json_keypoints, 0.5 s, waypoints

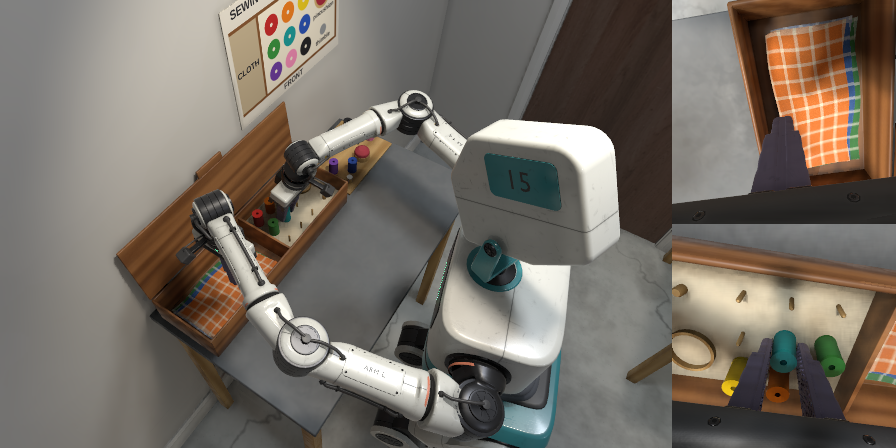R 581 -158 71, 25 -6 -97, 24 97 0, 28. L 591 95 131, 0 0 -100, 97 -24 0, 0. Base. Camera 200 529 1107, 19 -55 -81, -94 -34 1
{"right": {"points": [550.6, -151.0, 186.5, 574.9, -181.6, 70.5, 586.3, -135.0, 70.5]}, "left": {"points": [591.3, 94.7, 251.3, 600.8, 92.3, 131.3, 581.4, 97.0, 131.3]}, "base": [0.0, 0.0, 0.000]}

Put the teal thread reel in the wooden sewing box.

{"right": {"points": [550.9, -151.3, 184.9, 574.4, -185.3, 68.9, 587.4, -131.8, 69.0]}}
